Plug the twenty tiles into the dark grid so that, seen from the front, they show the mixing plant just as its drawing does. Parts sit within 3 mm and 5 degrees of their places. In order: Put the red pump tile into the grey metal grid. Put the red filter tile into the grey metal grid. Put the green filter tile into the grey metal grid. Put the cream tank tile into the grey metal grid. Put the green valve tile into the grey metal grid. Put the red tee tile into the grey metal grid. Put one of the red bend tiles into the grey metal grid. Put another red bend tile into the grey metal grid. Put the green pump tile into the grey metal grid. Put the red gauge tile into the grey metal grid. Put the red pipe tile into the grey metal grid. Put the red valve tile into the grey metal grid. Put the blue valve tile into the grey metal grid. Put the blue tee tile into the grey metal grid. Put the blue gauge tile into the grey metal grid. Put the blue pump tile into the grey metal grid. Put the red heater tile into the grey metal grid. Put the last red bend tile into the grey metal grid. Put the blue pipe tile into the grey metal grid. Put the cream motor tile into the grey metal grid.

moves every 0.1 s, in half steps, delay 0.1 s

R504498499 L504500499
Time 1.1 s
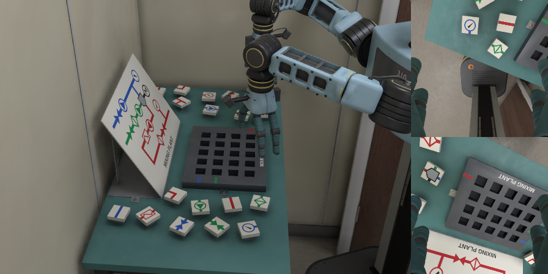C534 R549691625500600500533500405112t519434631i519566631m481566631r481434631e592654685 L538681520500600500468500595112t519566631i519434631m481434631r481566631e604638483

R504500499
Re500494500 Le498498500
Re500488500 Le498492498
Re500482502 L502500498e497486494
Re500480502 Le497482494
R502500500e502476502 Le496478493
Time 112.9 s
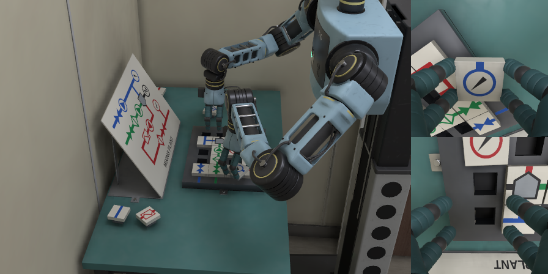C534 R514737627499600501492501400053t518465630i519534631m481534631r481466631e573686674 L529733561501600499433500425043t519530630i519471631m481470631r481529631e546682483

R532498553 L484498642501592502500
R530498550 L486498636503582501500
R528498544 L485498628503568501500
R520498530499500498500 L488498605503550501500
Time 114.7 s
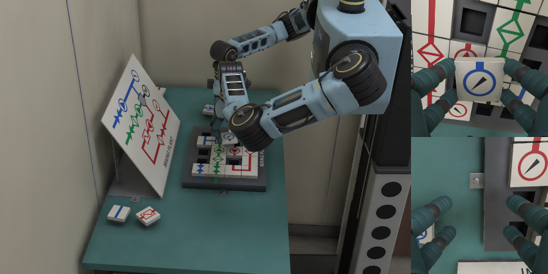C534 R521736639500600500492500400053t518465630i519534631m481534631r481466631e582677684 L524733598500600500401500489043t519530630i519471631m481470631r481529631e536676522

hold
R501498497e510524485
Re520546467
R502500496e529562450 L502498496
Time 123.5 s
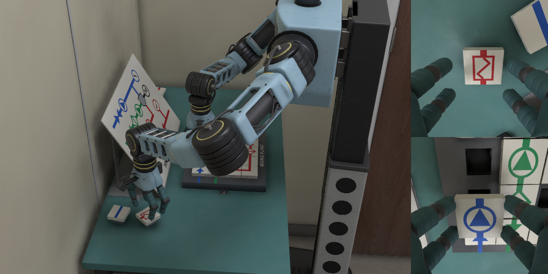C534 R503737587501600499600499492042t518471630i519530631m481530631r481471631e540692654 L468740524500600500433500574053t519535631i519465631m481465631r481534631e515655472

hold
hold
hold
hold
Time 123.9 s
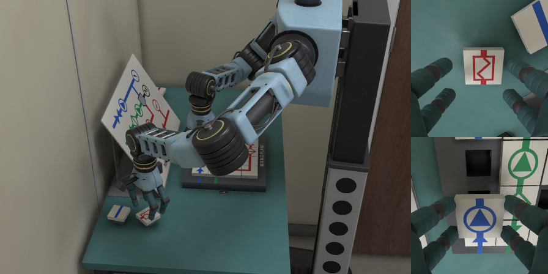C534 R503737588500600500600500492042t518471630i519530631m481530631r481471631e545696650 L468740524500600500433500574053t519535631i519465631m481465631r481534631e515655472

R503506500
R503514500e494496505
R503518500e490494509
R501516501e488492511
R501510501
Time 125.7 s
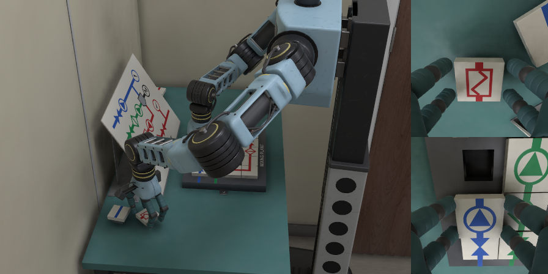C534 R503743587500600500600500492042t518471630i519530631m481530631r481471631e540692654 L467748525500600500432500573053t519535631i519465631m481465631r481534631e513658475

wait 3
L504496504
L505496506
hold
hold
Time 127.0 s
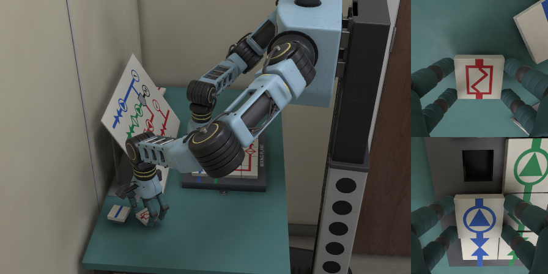C534 R503743587500600500600500492046t518469630i519531631m481531631r481469631e539691655 L467746526500600500432500573046t519531631i519468631m481469631r481531631e514657474

R501478501t500497500r500497500 L520452519500496500500t500490499i500516497m500515497r500485497
R490476501 L528458528500494500500t500484496i500524493m500524493r500476493
R476484503r500498500 L536466535500490500500t500484495i500525492m500525492r500475492
R469498504i500501500 L540476539499488499500t500484496
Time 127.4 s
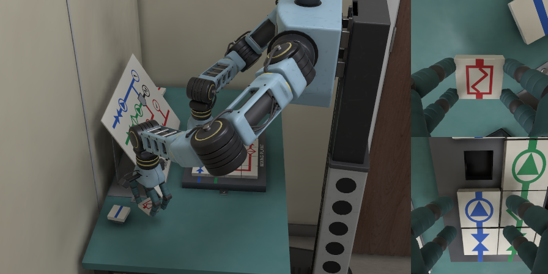C534 R503740588500600500600500492052t518466630i519534631m481534631r481466631e538690655 L470739528500600500431499572043t519530631i519470631m481470631r481530631e515655473

R469512504 L542482543499486499500t500485496i500525492r500476493
R479522503 L543486545500484500500
R489524502499498501500 L544490543500484500500
R499518501 L544492543500484500500
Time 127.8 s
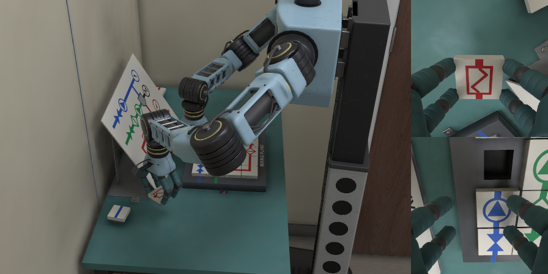C534 R497742588500600500600500492052t518466630i519535631m481534631r481465631e536689654 L478736536500600500424500565042t519529630i519470631m481470631r481529631e514656474

R503508503t500499500 L544496543500484500500
R502488509 L543498545501482499500
R500472521t500499501m500501501 L543498545501482499500
R498462555500502500500 L544498543501484499500
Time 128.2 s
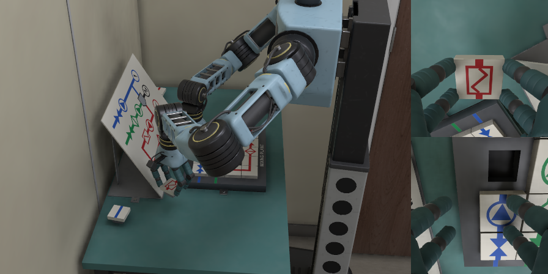C534 R497743588500600500600500493053t518465630i519535631m481534631r481465631e536689654 L484735542499600500419500558042t519529630i519470631m481470631r481529631e513658475

R498466593500506500500 L546498545500484500500
R498478626500516500500 L546498545500484500500
R498488644500526500500 L544498546500484500500e480514526
R496496651501540499500 L546500545500484500500e482516527
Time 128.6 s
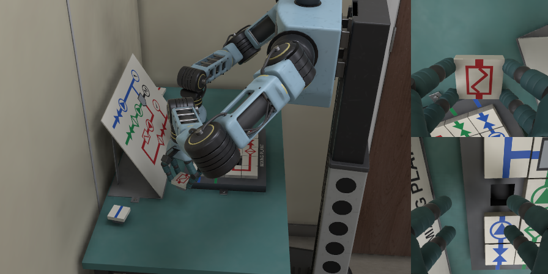C534 R496738601500600500599500489054t518465631i519535631m481535631r481465631e539687665 L491735550500600500413500550042t519529630i519470631m481470631r481529631e511661478

R496498654501550499500 L544500543500484500500
R496500654501560499500 L544500543499484499500
R498500653503564500500 L544498543501484499500
R496500651503568500500 L544498543501482499500
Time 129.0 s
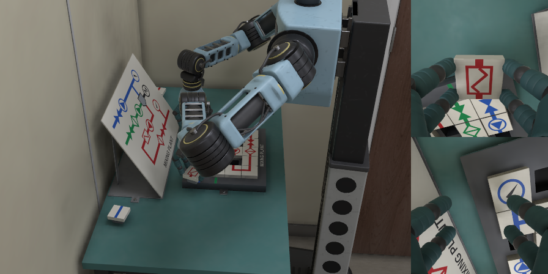C534 R495737627500600499593500462054t518465631i519535631m481535631r481465631e550683682 L499735557500600500409500541042t519529630i519470631m481470631r481529631e508664483

R496498651503568500500 L544498543500482500500
R495498653500568500500 L543500542500484500500
R492498653500568500500 L543500542500484500500
R488500651501568501500 L543500542500484500500
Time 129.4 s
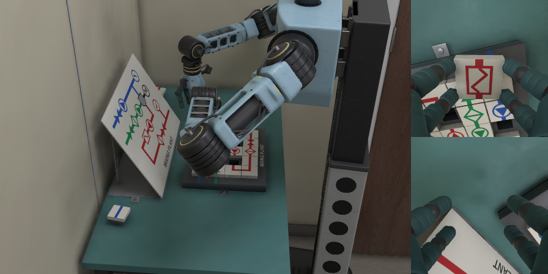C534 R495737654500600500570500429054t518465631i519535631m481535631r481465631e560678693 L506735565500600500405500531042t519529630i519470631m481470631r481529631e506669489

R481498649503568500500 L545498541500484500500
R468498644503568500500 L545500541500484500500
R452496638501568501500 L545500541500484500500
R424498616501568501500 L543500542500484500500
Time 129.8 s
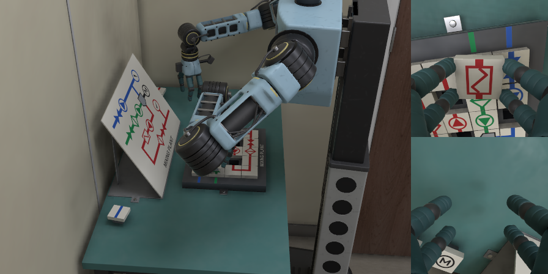C534 R491737680500600500536499407054t518465631i519535631m481535631r481465631e565673698 L514735572500600500402500522042t519529630i519470631m481470631r481529631e505674497

R400498592501566501500 L543500542501484499500
R382500557503558500500 L545502541501486499500
R378504526503548500500 L543502539503488500500
R396508507504534502500 L542504538500492500500
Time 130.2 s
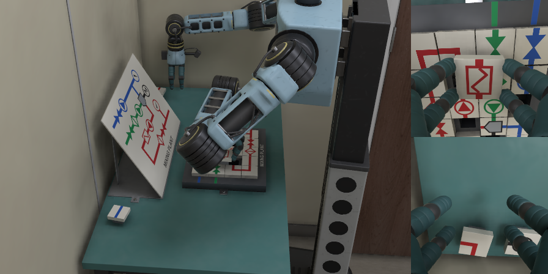C534 R473738699500600498493498400054t518465631i519535631m481535631r481465631e546673689 L522735581500600500401500512042t519529630i519470631m481470631r481529631e505681507

R424512499504520502500 L536506535501494501500
R456508496504510502500 L529504523
hold
hold
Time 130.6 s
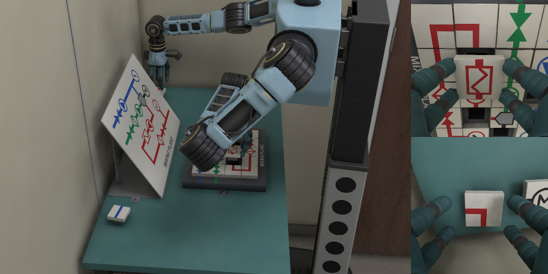C534 R461740700501600499480499402054t518465631i519535631m481535631r481465631e533669680 L528736586500600500400500508042t519529630i519470631m481470631r481529631e506684513

R499498496 L503500500
hold
hold
hold
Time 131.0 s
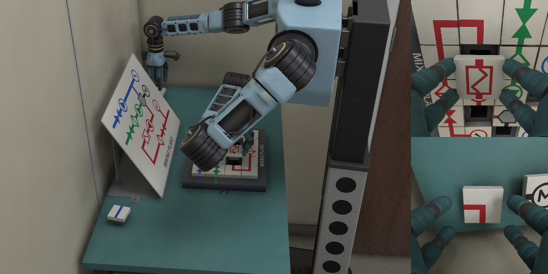C534 R460740700500600500480500402054t518465631i519535631m481535631r481465631e533669679 L528736587500600500400500508042t519529630i519470631m481470631r481529631e506684513

hold
hold
R505496493 L500500494
hold
hold
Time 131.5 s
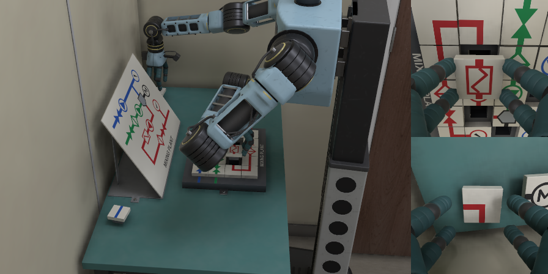C534 R460740700500600500480500402054t518465631i519535631m481535631r481465631e533669680 L528736586500600500400500508042t519529630i519470631m481470631r481529631e506684513

hold
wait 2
Re498506491
hold
Re497514484
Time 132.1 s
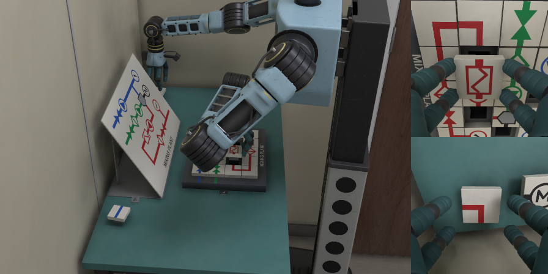C534 R460740699500600500480500402054t518465631i519535631m481535631r481465631e533669680 L528736586500600500400500508042t519529630i519470631m481470631r481529631e506684513

hold
hold
hold
hold
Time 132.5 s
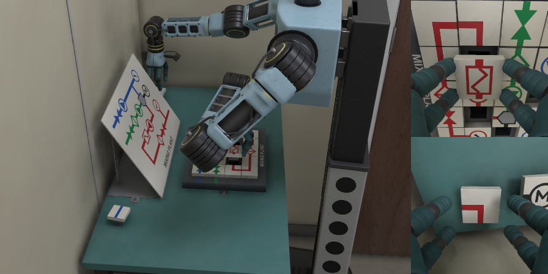C534 R460740699500600500480500402054t518465631i519535631m481535631r481465631e533671678 L528736586500600500400500508042t519529630i519470631m481470631r481529631e506684513

R500510497501502501500 L503514497
R499520496501504501500 L503528497
R499530496 L502532496
R502530496 L500524497
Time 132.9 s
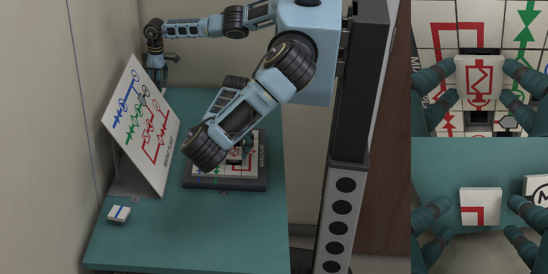C534 R460742699500600500479500402054t518465631i519535631m481535631r481465631e532671677 L528739586500600500400500508042t519529630i519470631m481470631r481529631e507685513

R502526496500502500500 L503520497
R503520497 L503518497
hold
hold
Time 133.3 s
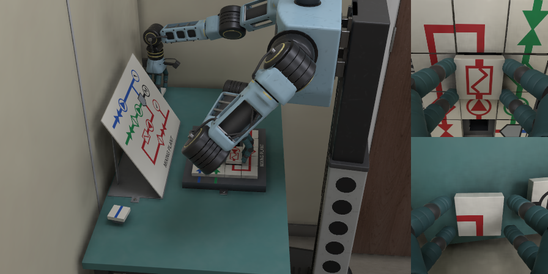C534 R460747699500600500478500402054t518465631i519535631m481535631r481465631e530670674 L528743586500600500400500508042t519529630i519470631m481470631r481529631e508686512

R504498496
R504498496
hold
hold
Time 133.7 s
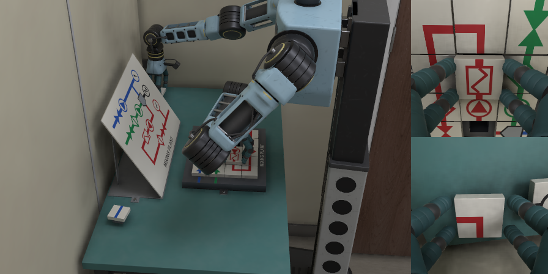C534 R460747699500600500478500402054t518465631i519535631m481535631r481465631e529670674 L528743586500600500400500508042t519529630i519470631m481470631r481529631e508686512

R503498497t500505499i500495500m500495499r500505500 Lt500493499i500513497m500513497r500488497
R503496497t500505499 L500498497t500501500i500501500m500501500r500501500
R503478495t500505500i500495500m500495500 Lt500502500i500498500m500498500r500502500
R508458490500498500500t500505500i500495500m500495500r500505500 L500496497t500504500i500496500m500496500r500504500
R523444474500494500500t500502500i500496500m500496500r500504500 L502488496499500499500
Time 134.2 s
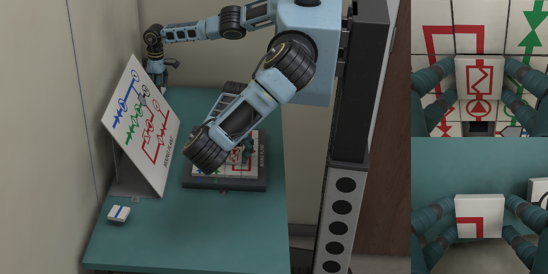C534 R460746699500600500478500402046t518469631i519532631m481532631r481469631e530671674 L528743586500600500400500508047t519531630i519468631m481468631r481531631e508686512

R538442455500490500500t500508498i500487497m500487497r500513497 L500478494
R553452439500480500500t500514497i500477494m500477494r500522494e572542538 L489476497i500498500m500498500
R559466431500472500500t500516495i500474492m500474492r500525492 L476484497t500501500r500501500
R562480425499464499500t500515496r500524493 L467500500
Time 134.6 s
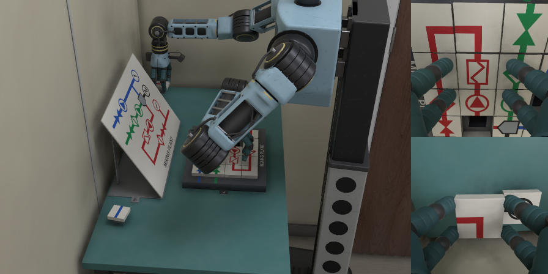C534 R466737691499600501486501401043t518471631i519530631m481530631r481470631e541677682 L527740585500600500400500508052t519534630i519466631m481466631r481534630e507685512

R562490423500458497500 L467514500t500501501r500501501
R564496421499454496500 L479522500
R565498423497452497500 L489526499
R565500423497450497500 L497520500
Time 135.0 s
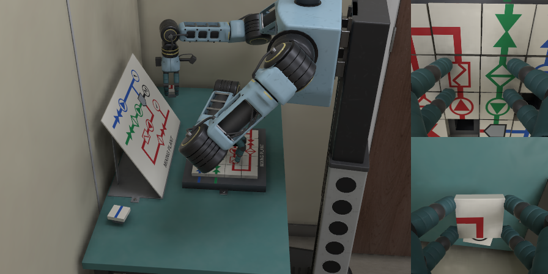C534 R476735678499600501510502401043t518471630i519530631m481530631r481471631e552681686 L522742586501600500400501508053t519535631i519465631m481465631r481535631e506684511

R565500423499450499500 L500508497
R564500421499450499500 L498488491r500501500e492488494
R562500423499450499500 L490472482500500500500
R562500423499452499500 L469462453500498500500
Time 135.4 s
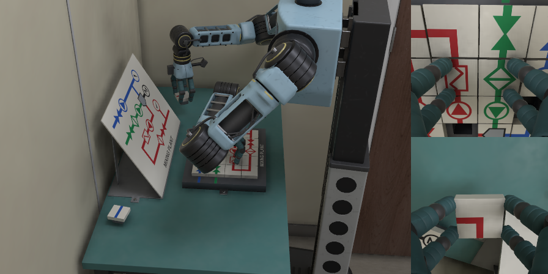C534 R487735665499600501539501408043t518471630i519530631m481530631r481471631e559683688 L521743585500600500400500508053t519535631i519465631m481465631r481535631e506684511

R564500421499452499500 L449468419500492500500
R564500421499452499500 L429480389500480500500
R564500421500450497500 L418490372500466500500
R564500421500450497500 L410494363500448500500
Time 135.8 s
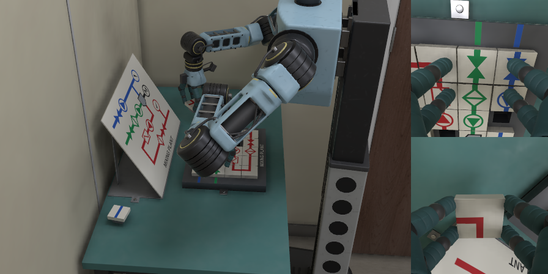C534 R497735652499600501563501423043t518471630i519530631m481530631r481471631e564684689 L512738572500600500400500501053t519535631i519465631m481465631r481535631e506677498

R562500423499450499500 L407498363500434500500
R564500424499452499500 L405498365499422501500
R562500425499452499500 L399498367499414501500
R564500424499452499500 L392498374499412501500
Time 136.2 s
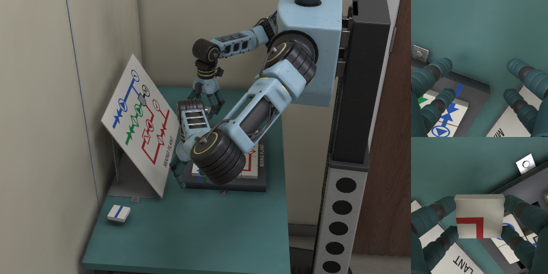C534 R508735639499600501583501445043t518471630i519530631m481530631r481471631e566685689 L495737548501600500407501462053t519535631i519465631m481465631r481535631e514666478

R562500425499452499500 L384498383499412501500
R563500424499452499500 L371498404499412501500e496482496
R562500425499454499500e481512482 L359498427499416501500e474498518
R562502425499460499500e473508482 L358500461499426501500
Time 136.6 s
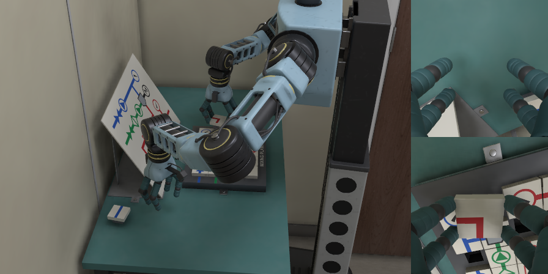C534 R518735625499600501596501471043t518471630i519530631m481530631r481471631e565687686 L474737529501600500440501420053t519535631i519465631m481465631r481535631e519659471

R561502427499466499500e464502481 L366504489499438501500
R556504436499476499500e463500482 L394510504499454501500
R547506447500484500500e466500483 L423516507499470501500
R533506468e477500489 L459512508
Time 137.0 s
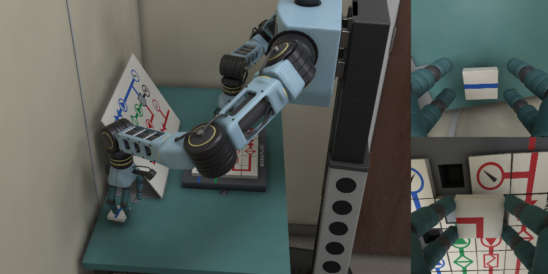C534 R528736613500600501599501490043t518471630i519530631m481530631r481471631e560688683 L452739526502600500471501404053t519535631i519465631m481465631r481535631e510662480

L484506506498494504500
hold
R503500500499500499500
hold
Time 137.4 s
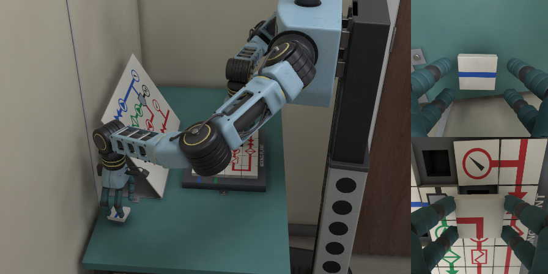C534 R531737610499600501600501492043t518471630i519530631m481530631r481471631e557688681 L448740527500600500476500403053t519535631i519465631m481465631r481535631e508664484

hold
R500498500
hold
L503498503
hold
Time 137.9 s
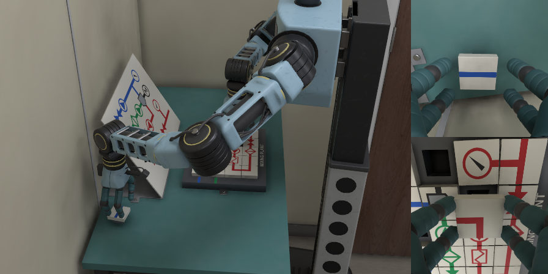C534 R530737610500600501600500492043t518471630i519530631m481530631r481471631e557688681 L448740527500600500476500403053t519535631i519465631m481465631r481535631e508664483

hold
L501498501
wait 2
Re510508496
Re529522487
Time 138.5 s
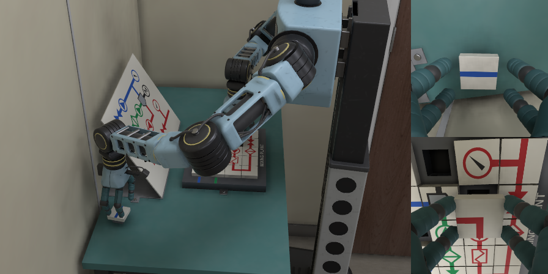C534 R530737610500600501600500492043t518471630i519530631m481530631r481471631e557688681 L448740527500600500476500403053t519535631i519465631m481465631r481535631e507664484

Re547534477
Re555540469
R504502502e554538467
Re538526477
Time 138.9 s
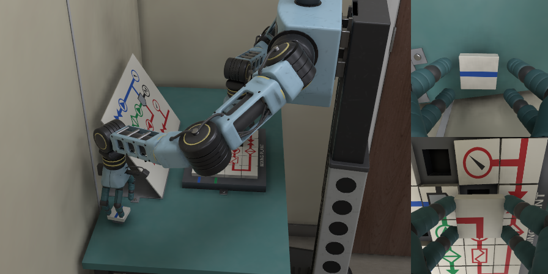C534 R530737610500600500600500492043t518471630i519530631m481530631r481471631e566695677 L448740527500600500476500403053t519535631i519465631m481465631r481535631e507664484

hold
hold
hold
R500506503
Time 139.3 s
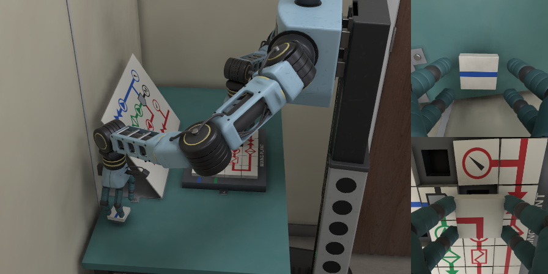C534 R530737610500600500600500492043t518471630i519530631m481530631r481471631e568696675 L448740527500600500476500403053t519535631i519465631m481465631r481535631e507664484

R497514503e493494507
R497518503500498500500e488490511
R499516501e487490512
Re491492508
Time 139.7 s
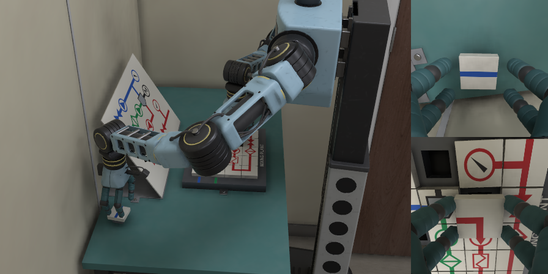C534 R530739610500600501600500492043t518471630i519530631m481530631r481471631e567696676 L448740527500600500476500403053t519535631i519465631m481465631r481535631e507664484

R503504500
hold
hold
hold
hold
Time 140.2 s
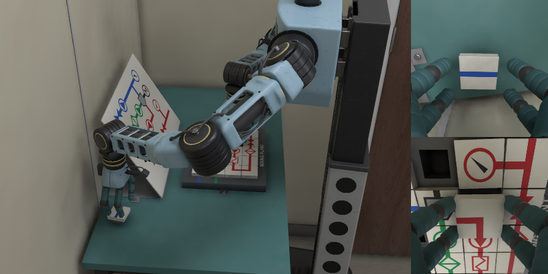C534 R530740610500600500600500493043t518471630i519530631m481530631r481471631e566695677 L448740527500600500476500403053t519535631i519465631m481465631r481535631e507664484

R503500503
R501502504
hold
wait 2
L496504504
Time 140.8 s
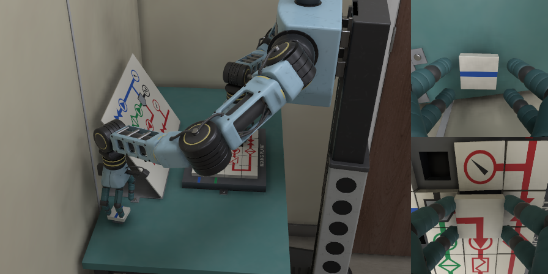C534 R530740611500600500600500493043t518471630i519530631m481530631r481471631e566694677 L448740527500600500476500403053t519535631i519465631m481465631r481535631e507664484

R503500500e488494505 L491510505500502500500
R504504499e485492508 L491522505
R503508500e484490509 L496532504
R503512500e488492508 L501536501
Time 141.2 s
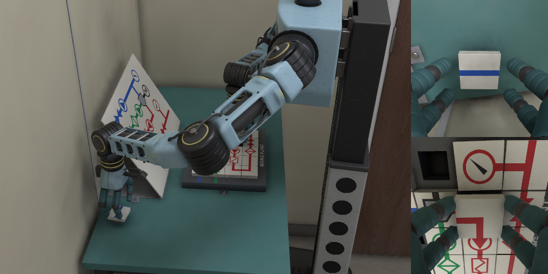C534 R530741610500600501600500493043t518471630i519530631m481530631r481471631e565694678 L446743528500600500475500403053t519535631i519465631m481465631r481535631e506665485

R501516501e488492508 L503530500
Re491494505 L503518500
hold
hold
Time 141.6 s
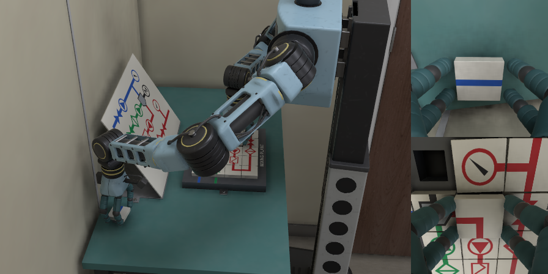C534 R530743610500600500600500493043t518471630i519530631m481530631r481471631e563693679 L446748528500600500475500403053t519535631i519465631m481465631r481535631e506667487

hold
Rt500511498i500481495m500481495r500518496 L501500501t500495500i500505500m500505500r500495500
R501498501t500504500i500494499m500493499r500506499e488492505 L501496501
Rt500499500i500501500m500501500r500499500e484490506 L504480502t500495500i500505500m500505500r500495500
R501496501t500497500i500503500m500503500r500497500 L510458502500502500500t500494500i500505500m500505500r500495500
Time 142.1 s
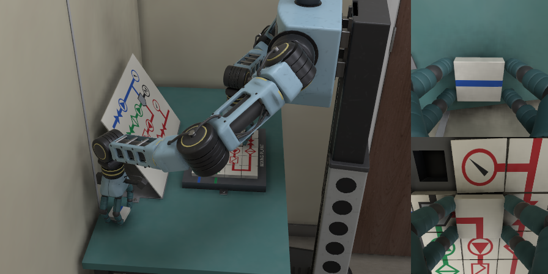C534 R530743610500600500600500493043t518470631i519530631m481530631r481470631e563692679 L446748528500600500475500403048t519532631i519468631m481468631r481532631e506667487

R504488502t500496500i500504500m500504500r500496500e487492506 L527442500500508500500t500497499i500504499r500496499
R501480501 L545438497500518500500t500491498i500514497m500514497r500486497
R490478501499500501500 L565448495500532500500t500485495i500524493m500523493r500477493
R476484500 L580464496500546500500t500483495i500527492m500526492r500475492
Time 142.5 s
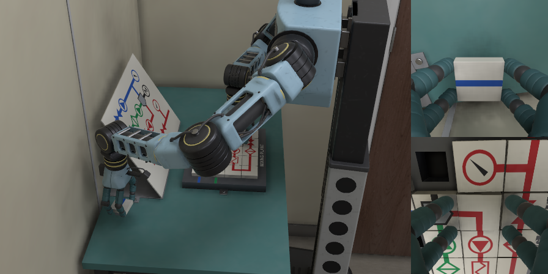C534 R530741611500600500600500493051t518467631i519534631m481533631r481467631e561691680 L450740528500600500471500404044t519530631i519469631m481469631r481530631e508664482

R469498501t500499500m500501500r500499500 L587480498500562497500
R469512504 L591490502500574497500r500476493
R479522503 L590496516500582497500
R489526502 L586500533500584497500t500485496
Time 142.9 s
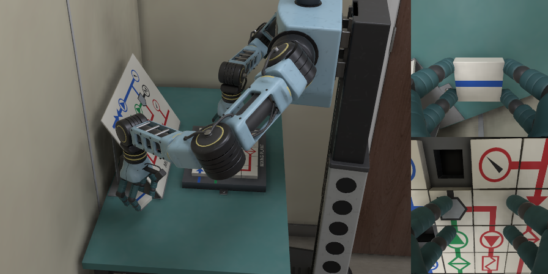C534 R525741611500600500600500493053t518466631i519534631m481534631r481466631e558690680 L463735527499600500441499419042t519529630i519470631m481470631r481529631e515659474

R497520503 L578500548500584497500
R500508503 L570500560500586497500
R498490507 L560500570500586500500
R493472519 L553498576500584500500
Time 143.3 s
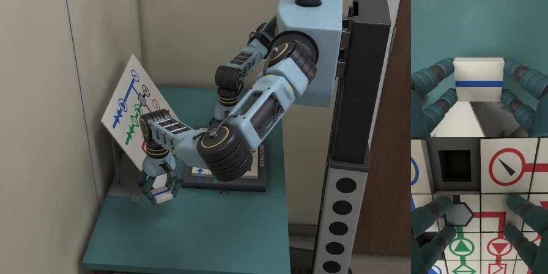C534 R524743611500600500600500493053t518465631i519535631m481535631r481466631e558690680 L478735535500600500407500464042t519529631i519470631m481470631r481529631e516659473

R476464551500504500500 L547498579500584500500e468518534
R460466587500510500500 L544498582501584499500
R446478619501524499500 L541498584501584499500
R436488638501540501500 L538498584501584499500
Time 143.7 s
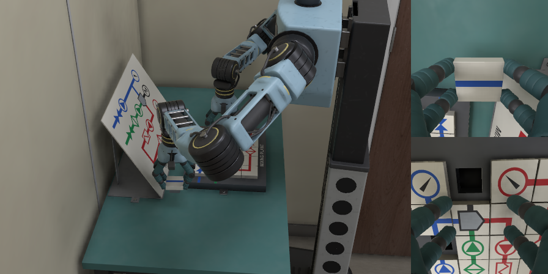C534 R520739618500600500600500490053t518465631i519535631m481535631r481466631e559686684 L485735547500600500400500507042t519529631i519470631m481470631r481529631e512662478

R430494646501560501500 L534498585500584500500
R427496649501578501500 L534498585500584500500
R423498647501592501500 L531498585500584500500
R420498644501600501500 L531500585500584500500
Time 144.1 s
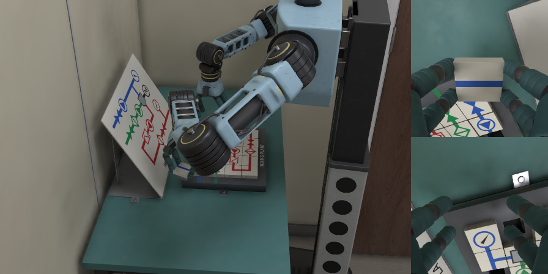C534 R508737642500600500592500460053t518465631i519535631m481535631r481466631e564678694 L492735562500600500417500555042t519529631i519470631m481470631r481529631e506667488

R412498638501602501500 L529500587501582499500
R403498628501604501500 L529498587501582499500
R387498610501602501500 L531498585503582500500
R372498588501598501500 L530498584501580501500
